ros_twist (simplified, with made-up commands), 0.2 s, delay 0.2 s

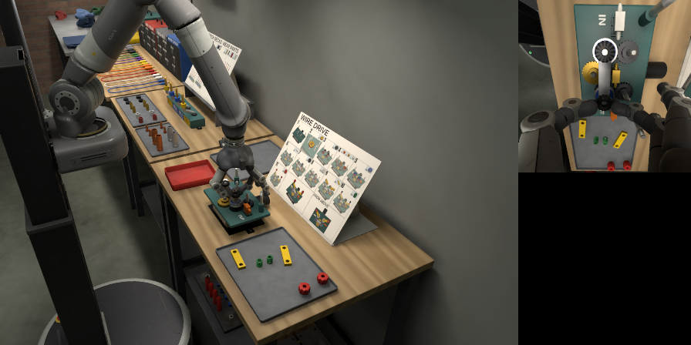R 441 -234 121, 0 0 -100, 100 -4 0, 19, tips 0 -23 158, 30 95 176, 0 20 160, -30 94 176. Base. Camera -6 -1231 863, 40 75 -52, 89 -47 1

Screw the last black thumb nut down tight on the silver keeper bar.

twist: {linear: {x: 0.000, y: 0.000, z: 0.001}, angular: {x: 0.00, y: 0.00, z: 0.21}}
gripper: {position: 0.021}
thumb: {thumb_x: 0.000, thumb_y: -0.027, thumb_z: 0.008}
index: {index_x: 0.000, index_y: 0.000, index_z: 0.000}
middle: {middle_x: 0.000, middle_y: 0.035, middle_z: 0.010}
ring: {ring_x: 0.000, ring_y: 0.000, ring_z: 0.000}
cmd_vel: {linear: {x: 0.000, y: 0.000}, angular: {z: 0.00}}
